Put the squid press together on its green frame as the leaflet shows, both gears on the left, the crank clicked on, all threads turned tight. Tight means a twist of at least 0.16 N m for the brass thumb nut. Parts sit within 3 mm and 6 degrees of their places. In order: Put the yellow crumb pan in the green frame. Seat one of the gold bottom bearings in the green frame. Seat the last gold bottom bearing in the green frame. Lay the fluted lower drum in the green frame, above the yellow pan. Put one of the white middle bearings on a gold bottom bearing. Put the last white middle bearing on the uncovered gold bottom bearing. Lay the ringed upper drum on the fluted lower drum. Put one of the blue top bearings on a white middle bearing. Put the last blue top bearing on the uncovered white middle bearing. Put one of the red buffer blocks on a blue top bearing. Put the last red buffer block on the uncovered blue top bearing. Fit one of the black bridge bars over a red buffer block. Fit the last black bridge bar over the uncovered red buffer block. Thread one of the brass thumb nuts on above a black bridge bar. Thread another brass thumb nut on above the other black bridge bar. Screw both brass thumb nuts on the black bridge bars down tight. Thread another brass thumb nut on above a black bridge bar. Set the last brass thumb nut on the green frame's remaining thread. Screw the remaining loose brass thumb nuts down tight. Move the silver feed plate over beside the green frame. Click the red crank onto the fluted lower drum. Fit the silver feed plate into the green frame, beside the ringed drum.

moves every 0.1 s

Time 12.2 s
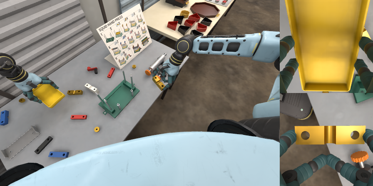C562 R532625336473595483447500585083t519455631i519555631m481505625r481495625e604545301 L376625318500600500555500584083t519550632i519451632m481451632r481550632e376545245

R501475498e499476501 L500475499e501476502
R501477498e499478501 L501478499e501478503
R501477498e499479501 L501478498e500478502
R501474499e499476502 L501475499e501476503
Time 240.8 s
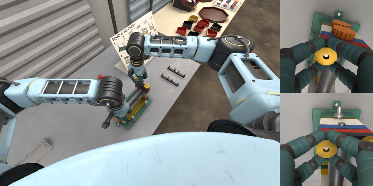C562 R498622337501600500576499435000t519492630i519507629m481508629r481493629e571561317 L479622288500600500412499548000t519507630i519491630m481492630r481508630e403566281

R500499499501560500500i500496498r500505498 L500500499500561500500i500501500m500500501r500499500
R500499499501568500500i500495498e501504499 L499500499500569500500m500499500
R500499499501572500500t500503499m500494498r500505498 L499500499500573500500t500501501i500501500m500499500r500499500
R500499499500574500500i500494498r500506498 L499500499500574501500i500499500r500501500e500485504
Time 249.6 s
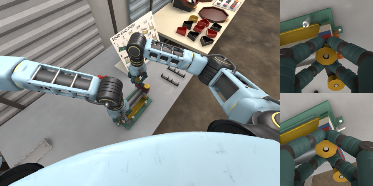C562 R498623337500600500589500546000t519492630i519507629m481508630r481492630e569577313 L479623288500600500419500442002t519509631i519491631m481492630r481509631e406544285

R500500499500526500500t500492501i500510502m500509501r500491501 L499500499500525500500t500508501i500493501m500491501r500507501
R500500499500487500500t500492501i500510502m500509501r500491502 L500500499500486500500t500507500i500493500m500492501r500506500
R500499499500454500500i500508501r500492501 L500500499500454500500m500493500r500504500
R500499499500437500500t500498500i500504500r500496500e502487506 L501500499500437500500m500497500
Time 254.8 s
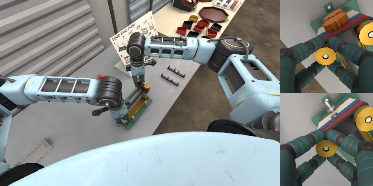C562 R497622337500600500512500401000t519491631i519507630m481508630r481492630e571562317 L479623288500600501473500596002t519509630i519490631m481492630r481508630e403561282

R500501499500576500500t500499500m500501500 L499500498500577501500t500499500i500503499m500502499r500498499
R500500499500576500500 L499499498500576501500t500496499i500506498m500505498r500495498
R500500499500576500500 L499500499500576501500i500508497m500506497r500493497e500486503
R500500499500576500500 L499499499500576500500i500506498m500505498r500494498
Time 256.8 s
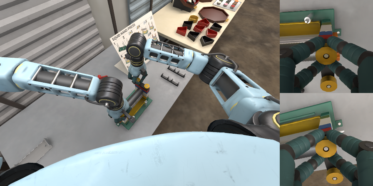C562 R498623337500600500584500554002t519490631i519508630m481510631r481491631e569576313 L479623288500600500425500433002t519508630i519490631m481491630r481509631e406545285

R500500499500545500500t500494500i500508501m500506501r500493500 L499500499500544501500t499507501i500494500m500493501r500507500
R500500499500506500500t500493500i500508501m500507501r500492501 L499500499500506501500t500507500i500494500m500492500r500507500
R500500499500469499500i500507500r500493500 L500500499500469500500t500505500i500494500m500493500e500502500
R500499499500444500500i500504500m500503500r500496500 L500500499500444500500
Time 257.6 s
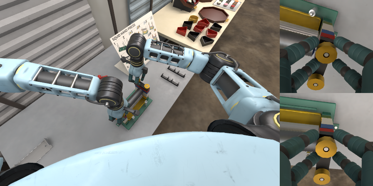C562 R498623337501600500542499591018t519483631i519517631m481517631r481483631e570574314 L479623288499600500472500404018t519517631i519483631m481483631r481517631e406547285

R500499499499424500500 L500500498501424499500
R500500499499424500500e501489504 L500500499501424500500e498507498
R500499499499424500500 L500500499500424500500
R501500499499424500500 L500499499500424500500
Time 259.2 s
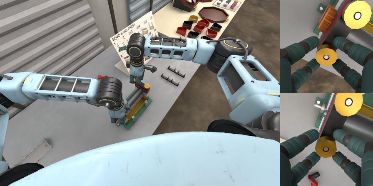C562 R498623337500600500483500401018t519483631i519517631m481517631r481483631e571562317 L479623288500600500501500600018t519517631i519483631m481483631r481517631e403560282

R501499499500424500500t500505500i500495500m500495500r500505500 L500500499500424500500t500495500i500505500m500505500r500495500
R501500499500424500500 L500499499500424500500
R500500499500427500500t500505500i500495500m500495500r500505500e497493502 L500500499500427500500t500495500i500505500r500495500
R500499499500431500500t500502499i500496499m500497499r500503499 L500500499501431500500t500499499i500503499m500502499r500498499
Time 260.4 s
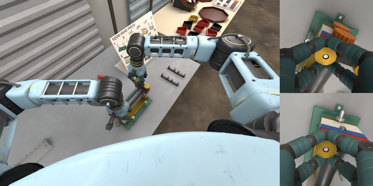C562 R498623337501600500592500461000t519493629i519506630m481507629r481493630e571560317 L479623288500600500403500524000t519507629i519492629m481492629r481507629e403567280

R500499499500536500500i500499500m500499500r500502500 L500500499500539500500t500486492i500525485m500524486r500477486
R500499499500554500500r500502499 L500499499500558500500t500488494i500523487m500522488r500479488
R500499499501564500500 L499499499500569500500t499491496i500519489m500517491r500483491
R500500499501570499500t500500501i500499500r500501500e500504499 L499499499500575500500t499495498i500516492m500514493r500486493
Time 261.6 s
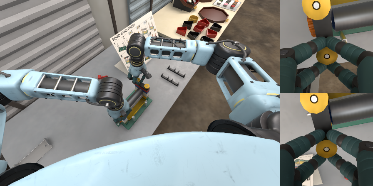C562 R498623337500600500418500443001t519491631i519508630m481509630r481492630e571565316 L479623288500600500582500558000t519506629i519493630m481495629r481507630e404556284

R500500499500573500500 L499500500500579500500i500499500m500497501r500501500
R500500499500573500500e499506499 L499501500500579500500t499502501i500499500r500501500
R499500499500573500500 L499501499500579500500e502486502
R500500499501573499500 L499501499500579501500i500499500
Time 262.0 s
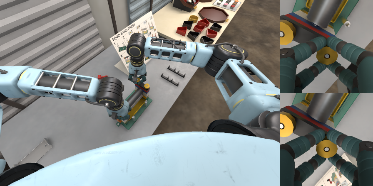C562 R498623337500600500402500522001t519491631i519508630m481509630r481492630e571567316 L479623288500600501596500474000t519508630i519492630m481494630r481508630e404552284

R500500499501574500500 L499501499500579501500t500502500m500498501
R500500499501574500500m500499500 L500501499499578501500m500498501
R500500499500573500500 L499501499499578500500
R500500499500573500500 L499500499499578500500r500500501
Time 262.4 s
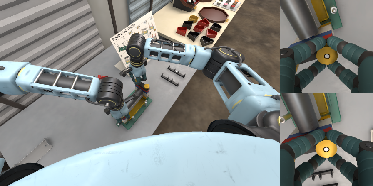C562 R498623337501600500450500586001t519491631i519508630m481509630r481492630e570570315 L479623288499600500541501409001t519508630i519491630m481492630r481509630e405549285

R500500499500573500500 L499500499500579500500i500501500r500499500
R500500499501573500500e499507498 L499500498500579500500t499499500i500502499m500502499r500498499
R500500499501573500500 L499500498500578501500
R500499499501573500500 L499500499500573501500t499502501i500500499m500499500r500501500
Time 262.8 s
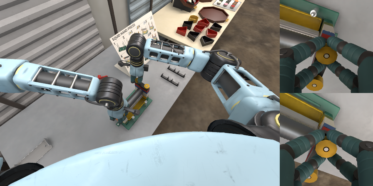C562 R497623337500600500528500596001t519490631i519508630m481509630r481491630e570573314 L479623288500600501456501410001t519508630i519491630m481492630r481508630e406546285

R500499499501573500500 L499500499500562501500t499506501i500496501m500495501r500505501
R500500499500569500500t500498500i500503501m500502500r500498500 L499500499500527500500t499520501i500482501m500481501r500519501
R499500499500558500500t500496500i500506501m500505500r500495500 L499500499500488500500t500520501i500481501m500479501r500520501e501500500
R500500499500525500500t500483500i500519501m500518500r500482500 L500500499500455500500t500516500i500482500m500481500
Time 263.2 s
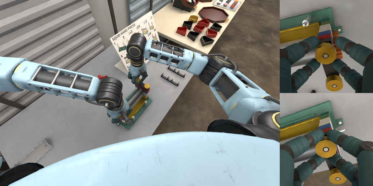C562 R498623337500600500587500549005t519489631i519510630m481510631r481490630e570577313 L479623288500600501424500435028t518523631i519479631m481479631r481521631e406545285

R500500499500488500500t500483501i500520501m500519501r500480501 L500500499500437500500t500506500i500492500m500492500r500507500
R500499499500458500500t500487500i500517500m500515500r500482500e501491504 L500500499500428500500t500501500i500498500
R500499499500441500500i500507500m500507500r500492500 L500500499500425499500t500499500m500501500
R500499498500433500500r500498500 L500499498501424499500
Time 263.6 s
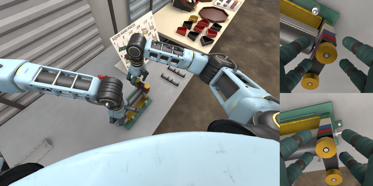C562 R498623337500600500576500565039t519473631i519528631m481527631r481472631e570575313 L479623288499600500477500403042t519529631i519471631m481471631r481528631e406547285

R500499498500430500500 L500499499501424500500e498505500
R500499499500429500500 L500500499500425500500
R501500499500429500500 L501500499500425500500
R501500500500429500500 L500500499501424500500
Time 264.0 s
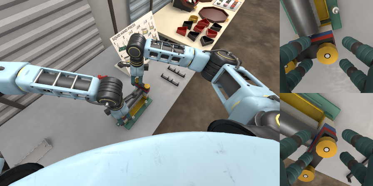C562 R498623337501600500499500600040t519472631i519529631m481528631r481472631e570572314 L479623288500600500566500425041t519529631i519472631m481472631r481528631e405550285

R500500499499429500500e501488504 L500499499501424500500
R500499499499429500500 L500500498501424500500
R500499499500429500500 L501500498501425499500
R500499499500429500500 L503500495500429500500
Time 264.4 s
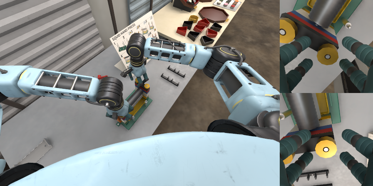C562 R498623337500600500427500569040t519472631i519529631m481528631r481472631e571568315 L479623288500600500600500501041t519529631i519472631m481472631r481528631e404553284

R500499499500429500500 L505500491500437500500
R500499499499429500500 L507500488500456500500
R500499499499430500500 L508500488t500494500i500506500m500506500r500494500
R498500502500434500500e496491503 L506500491
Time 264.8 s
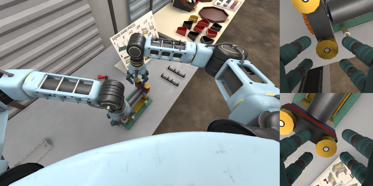C562 R498623337500600500400500496040t519472631i519529631m481528631r481472631e571567316 L480623285500600500584500554039t519528631i519472631m481472631r481527631e406556284

R495500506500441500500 L503500494500497500500
R493500509500458500500 Lt500494500i500506500m500506500r500494500
R493500510t500505500i500495500m500495500r500505500 Lt500494500i500506500m500506500r500494500
R495499507 Lt500499500i500506500m500506500r500494500
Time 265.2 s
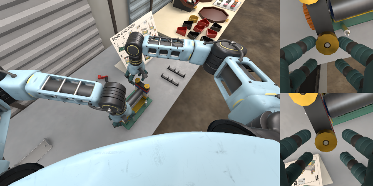C562 R496623340500600499416500446039t519473631i519528631m481528631r481472631e568565317 L481623284500600500583500556026t519521632i519480631m481480631r481520631e406557285

R497499503t500505500i500495500m500495500r500505500 Li500503500m500506500r500494500
Rt500505500i500495500m500495500r500505500 Li500501500m500506500r500494500
Rt500505500i500495500m500495500r500505500 Lm500506500r500494500
Rt500505500i500495500m500495500r500505500 Lm500506500r500494500
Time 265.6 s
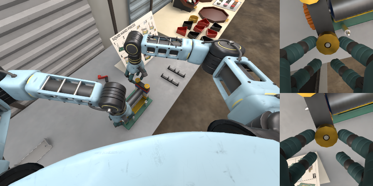C562 R495623341500600500417500444027t519479631i519522631m481521631r481478631e567564317 L481623284500600500583500556026t519523632i519480632m481486631r481513631e406557285

Rt500499500i500499500m500495500r500505500 Lm500506500r500494500
Rm500495500r500505500 Lm500506500r500494500
Rm500495500r500505500 Lm500506500r500494500
Rm500495500r500505500 Lt500494498i500510497m500507497r500493497
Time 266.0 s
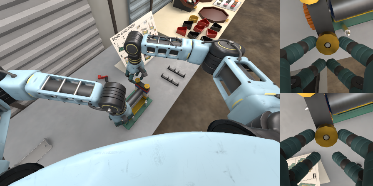C562 R495623341500600500417500444029t519477631i519522632m481516631r481484631e567564317 L481623284500600500583500556026t519522632i519480632m481492632r481507632e406557285

Rm500495500r500505500 Lt500483494i500524489m500520488r500480488
Rm500495500r500505500 Lt500475489i500536480m500531477r500469477
Rm500495500r500505500 Lt500473487i500538476m500533474r500467474
Rm500495500r500505500 Li500538477
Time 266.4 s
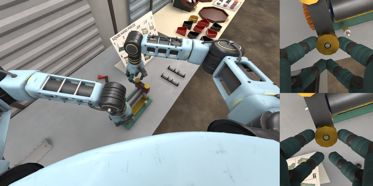C562 R495623341500600500417500444029t519477631i519522632m481510631r481489631e567564317 L481624284500600500583500556021t518520630i519483631m481495630r481505630e406557285

Rm500495500r500505500 L500499499
Rm500495500r500505500
Rt500510497i500484495m500488494r500512494
Rt500520493i500470487m500475484r500525484
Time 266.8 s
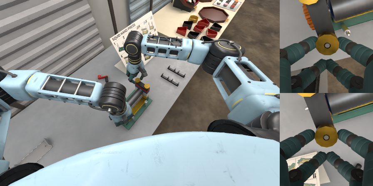C562 R495623341500600500417500444027t519478631i519521631m481506631r481494631e567564317 L481624284500600500583500556021t518520630i519483631m481495630r481505630e406557285

Rt500526487i500461477m500467473r500534473
Rt500525488m500468475r500532475
Rt500525488i500461477m500467475r500533475
hold
hold
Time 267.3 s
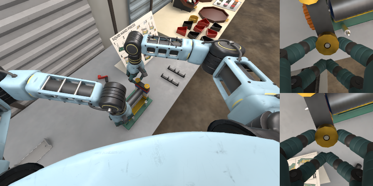C562 R495624341500600500417500444022t519481630i519519631m481504630r481495630e568565317 L481624284500600500583500556021t518520630i519483631m481495630r481505630e406557285

L499499498501506500500
L498499498501512500500
L498499497500517500500
L497499497500518500500
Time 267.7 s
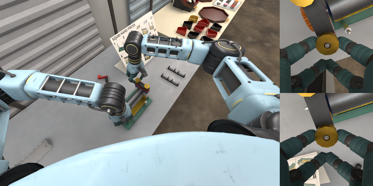C562 R495624341500600500417500444022t519481630i519519631m481504630r481495630e568565317 L481624283500600500589500545021t519520630i519483631m481495630r481505630e406556285

L497499498500519500500
L497499498500519500500
L497499498500520500500
L497499498500520500500e496494499
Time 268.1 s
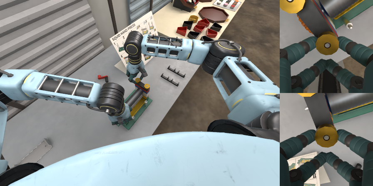C562 R495624341500600500417500444022t519481630i519519631m481504630r481495630e568565317 L480624283500600500596501528021t519520630i519483631m481495630r481505630e405555284

L497499498501520500500
L497499498501519500500
L497499498500516500500
L498499498500512500500
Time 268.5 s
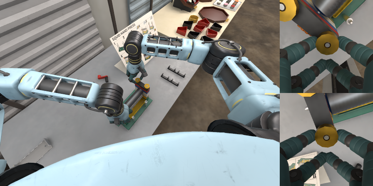C562 R495623341500600500417500444022t519481630i519519631m481504630r481495630e568564317 L479623283500600500600500508021t520520630i519483631m481495630r481505630e405554284

L498499499500509500500
L498499499500508500500
L499499499500507500500
L499499499500507500500
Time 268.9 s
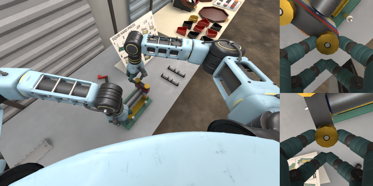C562 R495623341500600500417500444022t519481630i519520631m481504630r481495630e567564317 L478623283499600500600501498021t520520630i519483631m481495630r481505630e404553284

L499499499501507500500
L498499499501507500500t499475489i501538476
L498499499501508500500
L498499499500508500500
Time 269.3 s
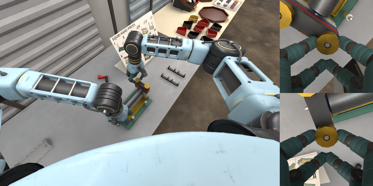C562 R495623341500600500417500444022t519481630i519520631m481504630r481495630e567564317 L478623283499600500600501490021t520520630i519483631m481495630r481505630e404553284

L498499499500508500500
L498499499500508500500
L498499499500511500500
L497499499500514500500
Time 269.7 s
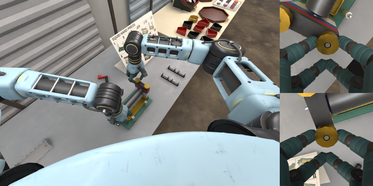C562 R495623341500600500417500444022t519481630i519520631m481504630r481495630e567564317 L478623283499600500598501481021t520520630i519483631m481495630r481505630e404553283

L497499499500514500500i501538476
Rt499524489 L500500499500498500500i501538476
Li502538476
Li502538476
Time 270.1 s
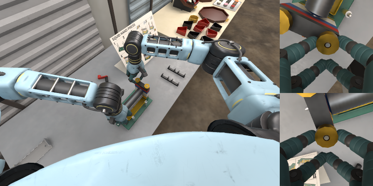C562 R495623341500600500417500444022t518481630i519519631m481504630r481495630e567564317 L478623283499600500598501480021t520520630i519483631m481495630r481505630e403553283

Li502538476
Li502538476
R500499499500501500500 Li502538476
R500499499500506500500 Li502538476
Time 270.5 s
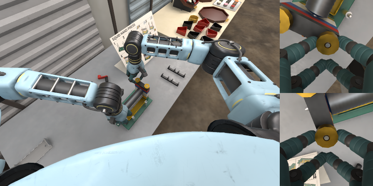C562 R495623341500600500416500445022t518481630i519519631m481504630r481495630e567565317 L478623283499600500598501481021t520520630i519483631m481495630r481505630e403553284

R501499500501512500500 Li502538476
R501499500501517500500 Li502538476
R502499500500519500500 Li502538476
R502499500500519500500 Li502538476
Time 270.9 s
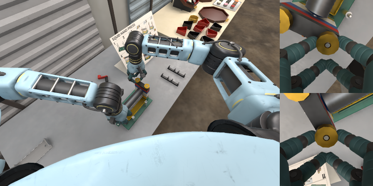C562 R496623341500600500408500461022t518481630i519519631m481504630r481495630e568565317 L478623283499600500598501481021t520520630i519483631m481495630r481505630e403553284

R502499500500519500500 Li503538476
R502499500500519500500 Li503538476
R503499499500520500500 Li503538476
R503499499500520500500 Li503538476
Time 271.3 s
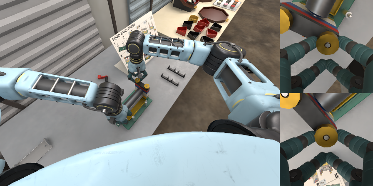C562 R497623342500600500402500481021t517481630i519519631m481504630r481495630e569566316 L478623283499600500598501481021t520520630i519483631m481495630r481505630e403553284

R503499499500520500500 Li503538476
R503499499500520500500 Li503538476
R503499499500520500500 Li503538476
R503499499500520500500 Li503538476
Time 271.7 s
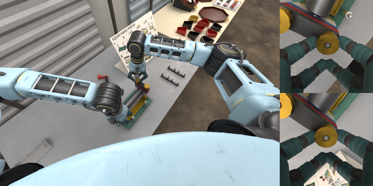C562 R498623342499600500400499503021t517481630i519518631m481504630r481495630e570567316 L478623283499600500598501481021t520520630i519483631m481495630r481505630e403553284

R503499499500519500500 Li503538476
R502499499500515500500 Li503538476
R501499498500512499500t502523490i499462477 Li503538476
R501499498500509499500i499462477 Li504538476
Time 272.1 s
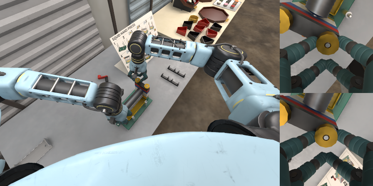C562 R498623342500600500402500519021t517481630i519518631m481504630r481495630e570567316 L478623283499600500598501481021t520520630i519483631m481495630r481505630e403553284

R501499498500508500500i499462477 Li504539476
R501499498500507500500i498462477e500497501 Li504539476
R501499499500507500500i498462477 Li504538476
R501499499500507500500i498462477 Li504538476
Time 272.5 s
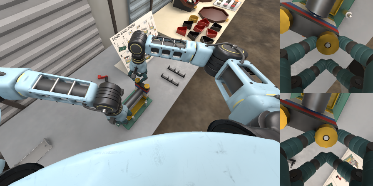C562 R499623341500600500404500526021t518481630i519518631m481504630r481495630e571567316 L478623283499600500598501481021t520520630i519483631m481495630r481505630e404553284

R501499499500507500500i498462477 Li504538476
R501499499500507500500i498462477 Li504538476
R501499498500508500500i498462477 Lt498475489i504539476
R501499498500508500500i498462477 Li504539476
